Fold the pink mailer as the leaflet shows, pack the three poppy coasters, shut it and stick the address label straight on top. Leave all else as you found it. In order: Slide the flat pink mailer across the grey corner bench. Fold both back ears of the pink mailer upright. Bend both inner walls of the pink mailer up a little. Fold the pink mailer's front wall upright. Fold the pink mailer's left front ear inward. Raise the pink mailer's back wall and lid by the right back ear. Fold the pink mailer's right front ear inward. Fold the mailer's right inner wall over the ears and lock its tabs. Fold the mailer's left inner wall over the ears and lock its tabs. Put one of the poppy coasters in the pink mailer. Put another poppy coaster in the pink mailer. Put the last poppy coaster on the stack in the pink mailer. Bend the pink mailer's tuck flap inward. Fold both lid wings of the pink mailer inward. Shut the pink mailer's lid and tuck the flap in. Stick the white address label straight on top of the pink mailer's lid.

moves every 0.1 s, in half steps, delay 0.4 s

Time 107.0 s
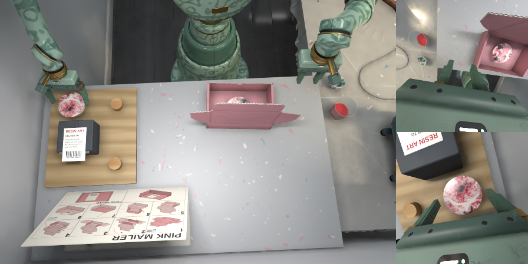C575 R388763344500591459400500502110e381662417 L587725349500599486400500502040e626703408

R499500502500500500460
R499498502500500500460
R500498500500500500460
R500498500500500500490
R500498500500500500490
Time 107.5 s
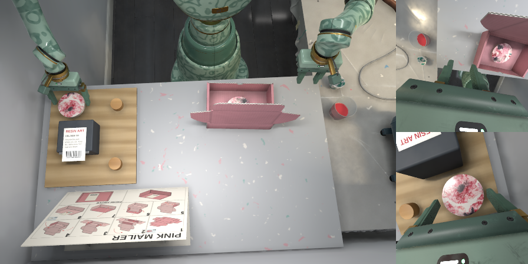C575 R388765344499591459400500502109e381663417 L587725348500599486400500502040e626703408

R500498500500500500490
R500492500
R500460500
R503426502
R519410502
